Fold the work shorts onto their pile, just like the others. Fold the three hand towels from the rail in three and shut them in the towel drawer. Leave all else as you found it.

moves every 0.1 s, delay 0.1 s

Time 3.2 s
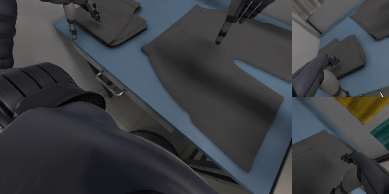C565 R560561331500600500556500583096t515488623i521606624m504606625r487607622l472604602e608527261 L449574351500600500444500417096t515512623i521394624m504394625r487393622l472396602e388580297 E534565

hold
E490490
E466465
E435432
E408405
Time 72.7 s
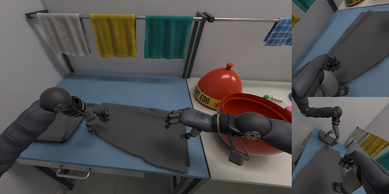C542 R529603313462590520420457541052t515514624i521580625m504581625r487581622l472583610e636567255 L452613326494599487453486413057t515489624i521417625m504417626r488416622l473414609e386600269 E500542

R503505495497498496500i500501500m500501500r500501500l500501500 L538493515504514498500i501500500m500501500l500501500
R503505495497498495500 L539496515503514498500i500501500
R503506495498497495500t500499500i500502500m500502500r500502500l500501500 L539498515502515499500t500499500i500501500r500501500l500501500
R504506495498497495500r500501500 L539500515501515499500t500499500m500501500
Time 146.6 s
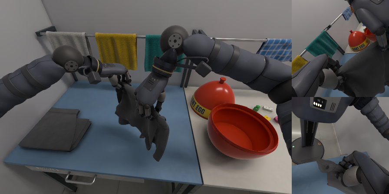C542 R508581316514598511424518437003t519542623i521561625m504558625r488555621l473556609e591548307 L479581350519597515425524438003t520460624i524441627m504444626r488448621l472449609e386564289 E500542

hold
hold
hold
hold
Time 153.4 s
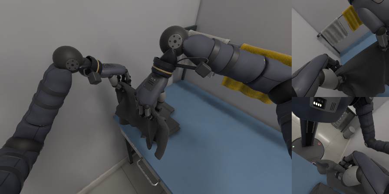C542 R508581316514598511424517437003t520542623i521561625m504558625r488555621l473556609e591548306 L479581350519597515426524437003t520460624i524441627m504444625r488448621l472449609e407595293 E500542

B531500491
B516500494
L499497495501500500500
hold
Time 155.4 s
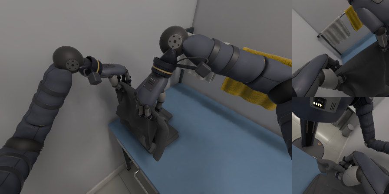C542 R508581316514598511424518437003t520542623i521561625m504558625r488555621l473556609e591548307 L479581350519597516426524438003t520460624i524441627m504444625r488448621l472449609e407595293 E500542

hold
hold
hold
hold
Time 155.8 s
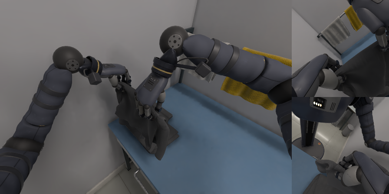C542 R508581316514598511424518437003t520542623i521561625m504558625r488555621l473556609e591548307 L479581350519597516426524438003t520460624i524441627m504444625r488448621l472449609e407595293 E500542

hold
hold
hold
hold
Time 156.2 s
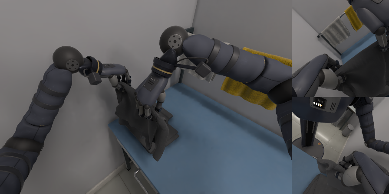C542 R508581316514598511424518437003t520542623i521561625m504558625r488555621l473556609e591548307 L479581350519597516426524438003t520460624i524441627m504444625r488448621l472449609e407595293 E500542

hold
hold
hold
hold
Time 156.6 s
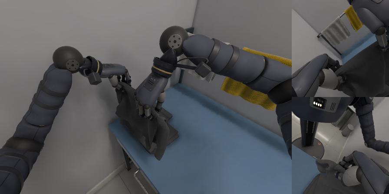C542 R508581316514598511424518437003t520542623i521561625m504558625r488555621l473556609e591548307 L479581350519597516426524438003t520460624i524441627m504444625r488448621l472449609e407595293 E500542

hold
hold
hold
hold
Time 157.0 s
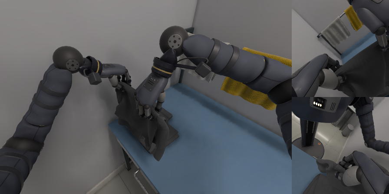C542 R508581316514598511424518437003t520542623i521561625m504558625r488555621l473556609e591548307 L479581350519597516426524438003t520460624i524441627m504444625r488448621l472449609e407595293 E500542

hold
hold
hold
hold
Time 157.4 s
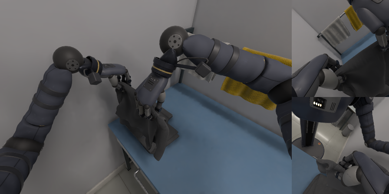C542 R508581316514598511424518437003t520542623i521561625m504558625r488555621l473556609e591548307 L479581350519597516426524438003t520460624i524441627m504444625r488448621l472449609e407595293 E500542

hold
hold
hold
hold
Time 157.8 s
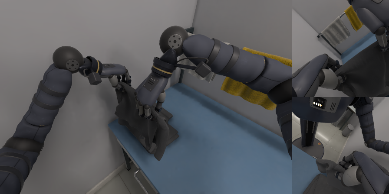C542 R508581316514598511424518437003t520542623i521561625m504558625r488555621l473556609e591548307 L479581350519597516426524438003t520460624i524441627m504444625r488448621l472449609e407595293 E500542

hold
hold
hold
hold
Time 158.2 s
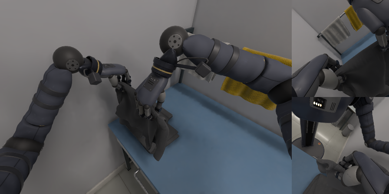C542 R508581316514598511424518437003t520542623i521561625m504558625r488555621l473556609e591548307 L479581350519597516426524438003t520460624i524441627m504444625r488448621l472449609e407595293 E500542

hold
hold
hold
R503499504 L503499504
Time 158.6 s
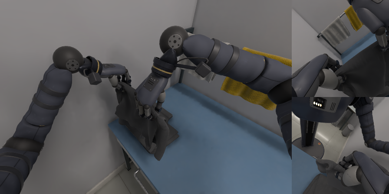C542 R508581316514598511424518437003t520542623i521561625m504558625r488555621l473556609e591548307 L479581350519597516426524438003t520460624i524441627m504444625r488448621l472449609e407595293 E500542

R507500509 L507499509501500499500
R511500514 L511500514
R514500517501500499500 L513500517502500498500
R516500520 L516500520
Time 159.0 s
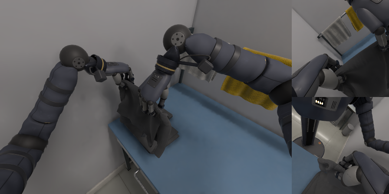C542 R512581321514598511425518437003t520542623i521561625m504558625r488555621l473556609e592549307 L483581355520597516426526438003t520460624i524441627m504444625r488448621l472449609e410595295 E500542

R518501523501500499500 L518501522502500498500
R519501524 L519500523503500497500
R519501523501500499500 L519501523503500497500
R519501523e505497497 L519501523502500498500
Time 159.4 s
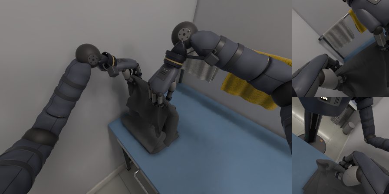C542 R520582331515598512425519437003t520542623i521561625m504558625r488555621l473556609e594550306 L491582365524595519427531439003t520460624i524441627m504444625r488448621l472449609e417594299 E500542

R520501522501500499500 L519501522502499498500
R520501522502500499500 L520501522503499497500
R520502522502500498500 L520501522503500497500
R520502522 L521502522502500497500
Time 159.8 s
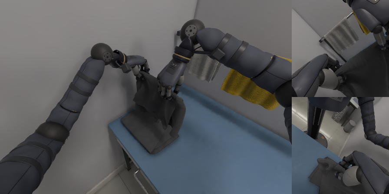C542 R529582341516598514425521437003t520542623i521561625m504558625r488555621l473556609e595549305 L500582375527594522428535440003t520460624i524441627m504444625r488448621l472449609e425593303 E500542

R520503522501500498500 L521503522502500498500e515491507
R521503523502500498500 L521504522503500498500e511487508
R521504522502500498500 L520504522503500497500
R521505520502500498500 L520505521502499497500
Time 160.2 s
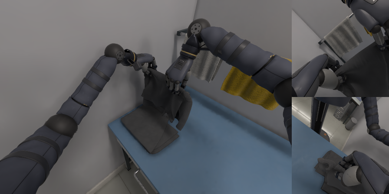C542 R538584351519597516425524438003t520542623i521561625m504558625r488555621l473556609e595549305 L509584385530592525429539441003t520460624i524441627m504444626r488448621l472449609e432588306 E500542

R521506520502500498500 L520506520502499498500
R520507519502500498500 L520507519503500497500
R519508517502500498500 L519508517503500497500
R517510514502500498500 L517510514502500498500
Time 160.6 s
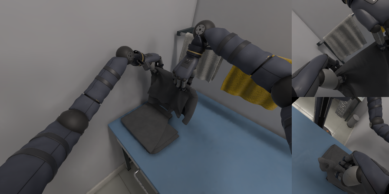C542 R547587360521596518426528439003t520542623i521561625m504558625r488555621l473556609e594550306 L519587394534590528431544443003t520460624i524441627m504444626r488448621l472449609e442586308 E500542

R514513511501500498500 L514512511502500498500
R511512508501500498500 L511512508
R507509506 L507510506501499499500
R503504503501500499500 L503504503
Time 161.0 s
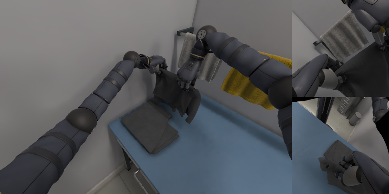C542 R553592365523595519427530439003t520542623i521561625m504558625r488555621l473556609e593552306 L524592399535589529432546443003t520460624i524441627m504444626r488448621l472449609e449584309 E500542

L500501500
hold
R500499499
hold
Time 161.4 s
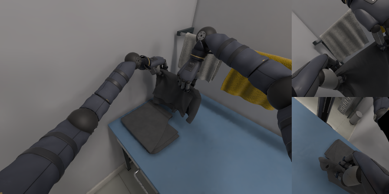C542 R554593366524595520427531439003t521542623i521561625m504558625r488555621l473556609e593552306 L525594400536588530432547443003t520460624i524441627m504444626r488448621l472449609e450585309 E500542

hold
hold
L500498499
hold
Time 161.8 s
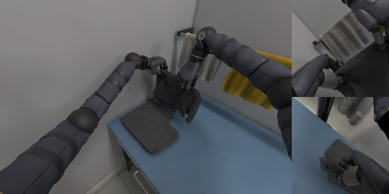C542 R554593366524595520427531439003t521542623i521561625m504558625r488555621l473556609e593552306 L525594400536589530432547443003t520460624i524441627m504444626r488448621l472449609e450585309 E500542

hold
hold
hold
hold
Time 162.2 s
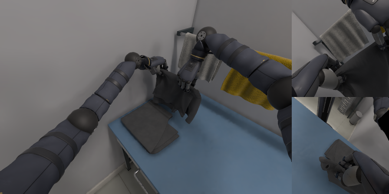C542 R554593366524595520427531439003t521542623i521561625m504558625r488555621l473556609e593552306 L525593400536589530432547443003t520460624i524441627m504444626r488448621l472449609e450585309 E500542

L499499500
hold
hold
hold
hold
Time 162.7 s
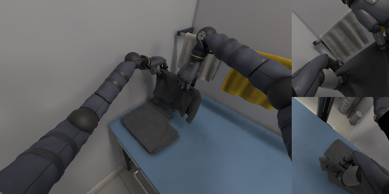C542 R554593366524595520427531439003t521542623i521561625m504558625r488555621l473556609e593552306 L525593400536588530432547443003t520460624i524441627m504444626r488448621l472449609e450584309 E500542

hold
hold
hold
hold
hold
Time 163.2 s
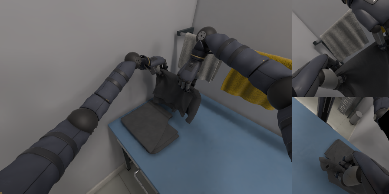C542 R554593366524595520427531439003t521542623i521561625m504558625r488555621l473556609e593552306 L525593400536588530432547443003t520460624i524441627m504444626r488448621l472449609e450584309 E500542

hold
hold
hold
R495506496501500500500e504499498 L496506496
R490514491501500499500 L491514492
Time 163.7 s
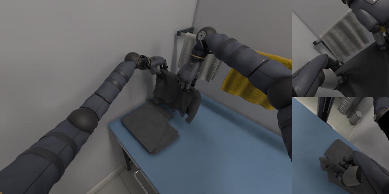C542 R554594366524595520427531439003t521542623i521561625m504558625r488555621l473556609e593552306 L525594400536588530432547443003t520460624i524441627m504444626r488448621l472449609e450585309 E500542

R485520487501500498500r500498499 L485520487
R481523483501500498500 L480523483500500499500
R476521479503500498500 L475522480501500499500
R471518476504500497500 L472518477501500498500
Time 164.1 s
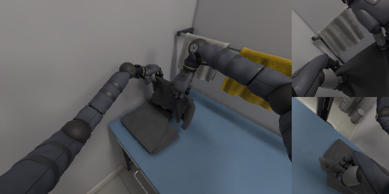C542 R547603359527594522428534440003t521542623i521561625m504558625r488554621l473556609e595556305 L518603393536588530432547443003t520460624i524441627m504444626r488448621l472449609e443594305 E500542

R468513473504500495500 L469513474502500497500
R466511472504500494500 L466511472502501497500
R467511472504500495500e492499504 L466511472502501497500
R469514473505500495500 L469514474502500497500
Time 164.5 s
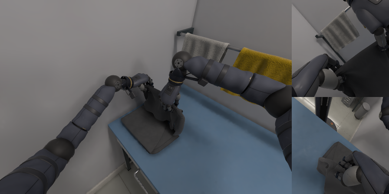C542 R534609350533591527430543442003t521542623i521561625m504557625r488554620l473556609e594559306 L506609384539586533434551445003t520460624i524441627m504444626r488448621l472449609e428606295 E500542

R472519476505500494500 L472519477503500497500
R473525478504500494500 L474525478503500496500
R475531479504500495500i499480492 L475531480503500495500
R477534481505500495500 L477534482504500496500
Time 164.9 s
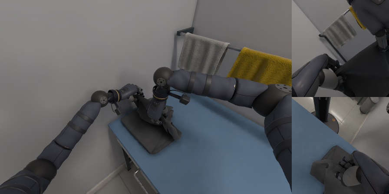C542 R520618338541584534435554446003t520542623i521561625m504557625r488554620l473556609e588560309 L492618372544582537437558447003t520460624i524441627m504444626r488448621l472449609e415615281 E500542

R480536483505500495500 L480536484503500497500
R483537485504500495500 L483537486502500497500
R485535487504500495500e478513504 L485535487502500497500
R486532488504500496500 L486532488502500497500
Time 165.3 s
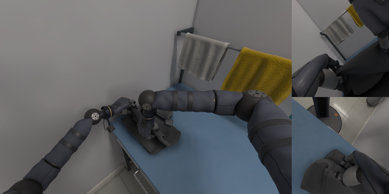C542 R513633332547579539439561449003t521541623i522561625m504557625r488554620l473556609e578567311 L485632366548578540440563450003t520460624i524441627m504444626r488448621l472449609e409621267 E500542

R488524489503500497500 L487525490502500497500
R490516491502500498500 L490517492502500498500
R495508495 L495509495502500499500
R499503498
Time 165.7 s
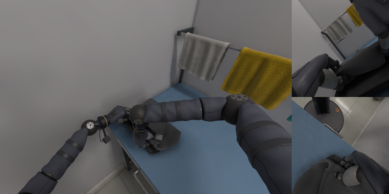C542 R507644327552574543443567453003t521541623i522561625m504557625r488554620l473556609e570572312 L479643361551574543443567452003t520460624i524441627m504444626r488448622l472449609e409625259 E500542

hold
R500500500
L499501500
R498500498500500499500 L498501498
R496500496501500499500 L496501497
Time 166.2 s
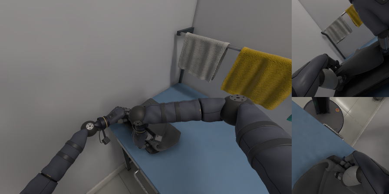C542 R507644327551574543443567453003t521541623i522561625m504557625r488554620l473556609e570572312 L479644361552574543443567453003t520460624i524441627m504444626r488448622l472449609e409625258 E500542

R495500496501500499500 L495500496501500499500
R496500496 L496500496t500468484
Rt498522490i498485495m500494498r500499500l500501500 L498500498t499476489i496518493m501508496r500501499l500498500
R499499499t496506498i498492498m500498500r500503501l500503500 Lt497492497i497509497m500502498r500497500l500495500
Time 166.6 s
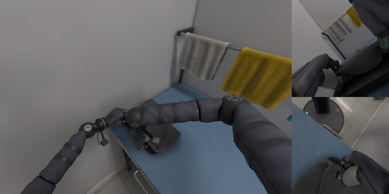C542 R506644326552573544444568453003t521541623i522561625m504557625r488554620l473556609e568573312 L477644360552573544444568453003t520460624i524441627m504444626r488448622l472449609e409626256 E500542

Rt494495501i499497500m500501501r500504501l500504500 Lt496503500i497502498m500498499r500494500l500491500
Rt494494501r500504501l500504500 Lt495505501i498501499r500494500l500493500
Rt495495501 Li499501499m500499500r500495500l500495500
Rt496494500i500501499m500504499r500504500l500504500 Lt496505500i499498499m500496500r500495500l500495500
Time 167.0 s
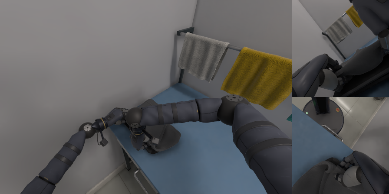C542 R505644325552573544444568453008t517536624i521560626m504559626r488558622l473560609e567573312 L477644360552573544444568453008t517464624i521441626m504442625r488442622l472441609e408626256 E500542

Rt498494500i500503500r500504500l500504500 Lt497505499i500497499m500495500r500496500l500495500
R501499501i500503500 Lt498505499m500497500
Rt500499500
R500499500t501498500i500504500m500504501r500504500l500504500 Lt501504500i500496500m500496500r500496500l500496500
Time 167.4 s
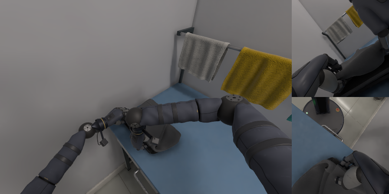C542 R505644325552573544444568453017t514530625i521561625m504562625r488562622l473564609e568573312 L477644360552573544444568453017t514469624i521438625m504438625r487438622l472436609e408626256 E500542

Rr500504500l500504500 Lt502502500
R500498500t501498500i500504500r500504500l500504500 L500499500t502503500i500495500m500495500r500495500l500495500
R500498500t501496500i500504500m500504500r500505500l500504500 Lt501503500i500496500m500496500r500496500l500496500
hold
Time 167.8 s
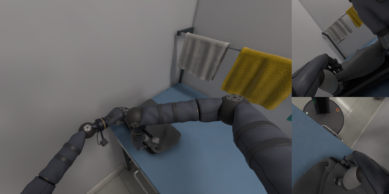C542 R505643325552573544444568453024t514528625i521566626m504566626r488566622l473568609e568572312 L477644360552573544444568453025t515473624i521434625m504433625r487433622l472432609e408626256 E500542

R500499499
hold
hold
hold
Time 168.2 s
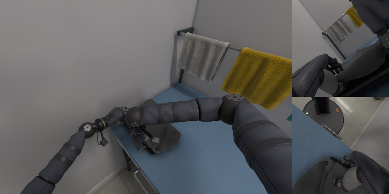C542 R505643325552573544444568453030t515524625i521569626m504569625r488570622l473571609e568572312 L477644360552573544444568453030t515476624i521431625m504431625r487430622l472429609e408626256 E500542

hold
R499500499t500499500i500501500m500501500r500501500l500502500 L499500499t500501500i500499500m500499500r500499500l501498500
R494500495501500499500 L496499496
R489498490t500497500i500503500m500503500r500502500l500503500 L491499492500500499500t500502500i500497500m500498500r500498500l500497500
R483495485500501500500r500502500 L486498488r500498500
R480491481499502502500t500497500i500503500m500503500r500503500l500503500 L484495486t500503500i500497500m500497500r500497500l500498500
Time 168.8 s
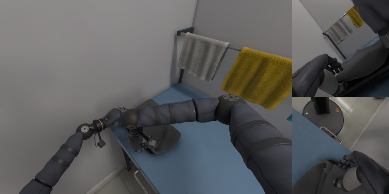C542 R502642322553572544444569454034t515523625i521571626m504571626r488572622l473574609e565572312 L474643357553573544444569453033t515477624i521429625m504429625r487429622l473426609e407626253 E500542

R486486481497503504500 L483492485
R494482483496504506500t500498500 L485489485499500502500r500498500l500498500
R502480488495506507500 L491485489498500504500e475483497
R506480492495507507500i500501500m500501500 L497483494496500504500t500501500i500499500m500499500r500499500
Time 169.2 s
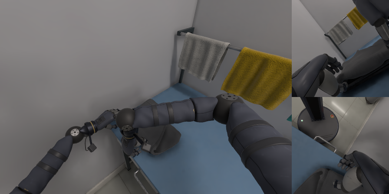C542 R497636314550578538437563454038t515520625i521573626m504573626r488574622l473576609e563572313 L467639351551574543443567452038t515479624i521427625m504427625r487426622l472424609e400623247 E500542

R508479494495508508500 L499480497496500504500
R509479493495508508500 L500478497496500505500
R510478493495507507500 L502475496495501506500
R511477493496507507500 L503474496495501505500
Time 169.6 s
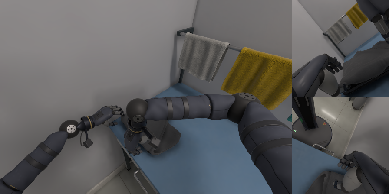C542 R500628311545585527426552457040t515520625i521574626m504574626r488574622l473576609e573570312 L466632349546579539439561449039t515480624i521426625m504426625r487426622l472424609e391615250 E500542

R510481494496506506500e520491496 L503477497496500504500
R507486496497505504500e515493497 L502483498497500503500
R504492498 L501490499
L500497500
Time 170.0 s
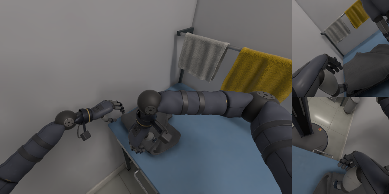C542 R503620308538590519418543462040t515520625i521574626m504574626r488574622l473576609e582567310 L467622348541585534435553446039t515480624i521426625m504426625r487426622l472424609e387610255 E500542

hold
hold
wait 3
L500501500
hold
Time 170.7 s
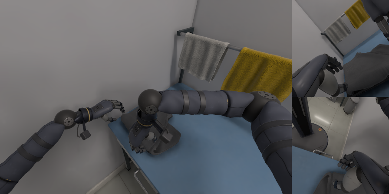C542 R504619308539590518418543462040t515520625i521574626m504574626r488574622l473576609e582567310 L467622348541585534435553446039t515480624i521426625m504426625r487426622l472424609e387609255 E500542

hold
hold
R500498500 L500498500
R500492500e501493499 L500492500e500491500
R500484500e501484499 L500483500e500482500
